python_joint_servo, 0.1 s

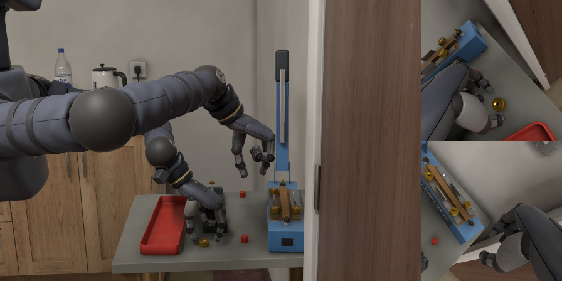R joints 103 45 -96 102 -108 66 -128, 597 -156 202, 0 1 -100, 98 20 0, 15, tips 15 26 124, 15 68 125, 7 43 74, -10 41 66, -21 39 60. L joints 74 10 -91 100 39 -81 80, 495 -84 26, -4 1 -100, -97 24 4, 21, tips 16 -23 124, 15 -75 126, 6 -43 73, -10 -39 63, -21 -39 57. Torso joints 679. Base. Camera 375 -1163 525, 13 96 -24, 99 -14 -2
right.servo_j([1.802, 0.778, -1.671, 1.786, -1.889, 1.158, -2.234])
right.gripper.move(0.015)
right.move_thumb(0.015, 0.026, 0.124)
right.move_index(0.015, 0.068, 0.125)
right.move_middle(0.007, 0.043, 0.074)
right.move_ring(-0.010, 0.041, 0.066)
right.move_little(-0.021, 0.039, 0.060)
left.servo_j([1.285, 0.179, -1.590, 1.745, 0.684, -1.417, 1.388])
left.gripper.move(0.021)
left.move_thumb(0.016, -0.023, 0.124)
left.move_index(0.015, -0.075, 0.126)
left.move_middle(0.006, -0.043, 0.073)
left.move_ring(-0.010, -0.039, 0.063)
left.move_little(-0.021, -0.039, 0.057)
torso.move(0.679)
base.move(0.000, 0.000, 0.000)

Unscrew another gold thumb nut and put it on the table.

right.servo_j([1.802, 0.774, -1.671, 1.785, -1.889, 1.159, -2.233])
right.move_ring(-0.010, 0.041, 0.065)
right.move_little(-0.021, 0.039, 0.059)
left.servo_j([1.335, 0.246, -1.542, 1.760, 0.757, -1.361, 1.255])
left.gripper.move(0.019)
left.move_index(0.015, -0.071, 0.126)
left.move_ring(-0.010, -0.039, 0.065)
left.move_little(-0.021, -0.039, 0.058)
